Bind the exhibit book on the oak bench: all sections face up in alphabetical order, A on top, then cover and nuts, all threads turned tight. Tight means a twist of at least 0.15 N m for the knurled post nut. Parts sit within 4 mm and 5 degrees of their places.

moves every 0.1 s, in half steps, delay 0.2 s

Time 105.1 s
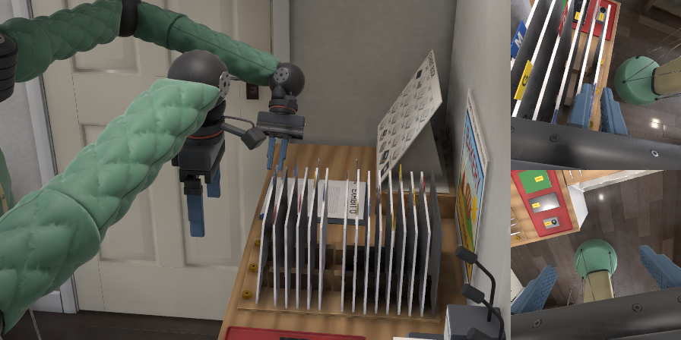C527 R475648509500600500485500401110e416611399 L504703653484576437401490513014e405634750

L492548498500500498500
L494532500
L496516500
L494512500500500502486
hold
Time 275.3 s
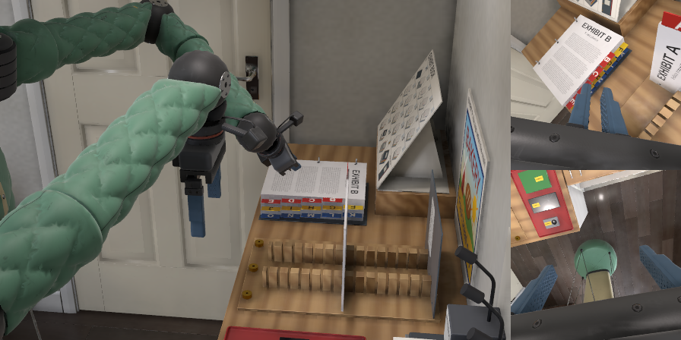C527 R475648509500600500485500401110e416611399 L518707671540567562542547422014e425635739

L538454422477450477500e580510433
L538466422479452477500e578512430
L538476424483452475500e574520428
L538490420485450475500e580514417
L539502416489448475500e585488409
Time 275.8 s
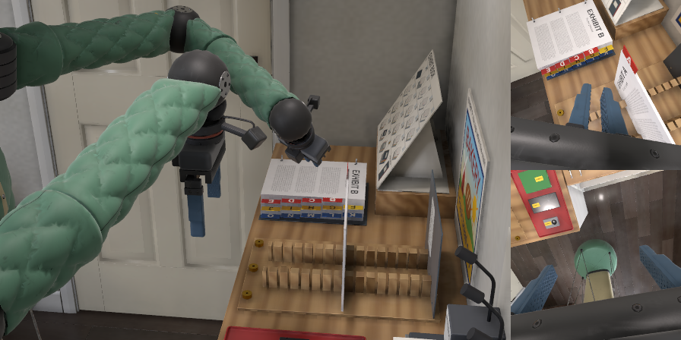C527 R475648509500600500485500401110e416611399 L528697651526575561578521441014e444637725

L543508411491450480500e594464391
L545514409495456486500e592454383
L539514416497464490500e580454387
L530514432500476494500e563464402
Re506506504 L518506459500488498500e538476434
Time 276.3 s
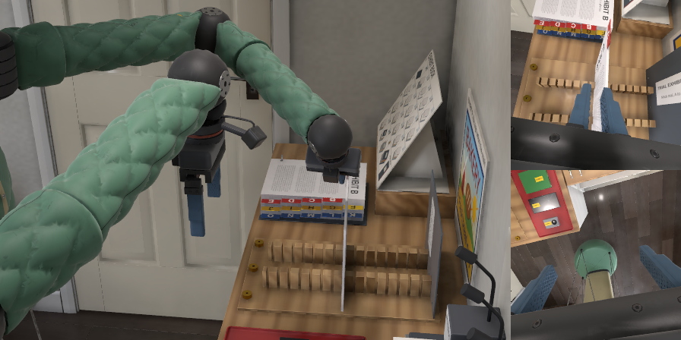C527 R475648509500600500485500401110e416611399 L539699630512576563598502479014e463632703

Le520490465
hold
hold
hold
hold
